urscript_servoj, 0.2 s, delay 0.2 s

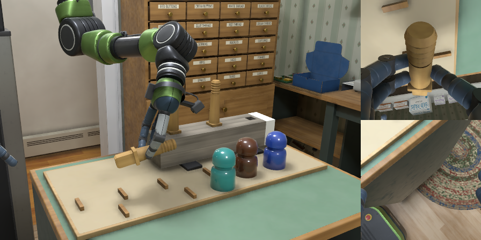R joints -11 4 91 48 -98 39, 516 -7 83, 39 43 -81, 80 -60 7, 126, tips 0 -75 146, 12 74 147, -12 74 147. L joints 19 19 79 41 -70 147, 626 288 119, -1 -34 -94, 96 -28 9, 19, tips 0 18 144, 12 -18 146, -12 -18 146. Torso joints 770. Base. Camera 1310 -27 433, -83 47 -32, 49 87 2
servoj([-0.1858, 0.0714, 1.5816, 0.8403, -1.7017, 0.6735]) # right
rq_move(0) # right
set_thumb([0.000, -0.075, 0.146]) # right
set_index([0.012, 0.074, 0.147]) # right
set_middle([-0.012, 0.074, 0.147]) # right
servoj([0.3281, 0.3373, 1.3819, 0.7074, -1.2298, 2.5672]) # left
rq_move(216) # left
set_thumb([0.000, 0.018, 0.144]) # left
set_index([0.012, -0.018, 0.146]) # left
set_middle([-0.012, -0.018, 0.146]) # left
set_torso([0.770])
set_base([0.000, 0.000, 0.0000])

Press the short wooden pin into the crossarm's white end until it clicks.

servoj([-0.1864, 0.0701, 1.5838, 0.8399, -1.7017, 0.6744]) # right
servoj([0.5443, 0.4037, 1.4103, 0.8297, -1.4268, 1.9075]) # left
rq_move(246) # left
set_thumb([0.000, -0.004, 0.134]) # left
set_index([0.012, 0.000, 0.139]) # left
set_middle([-0.012, -0.001, 0.139]) # left
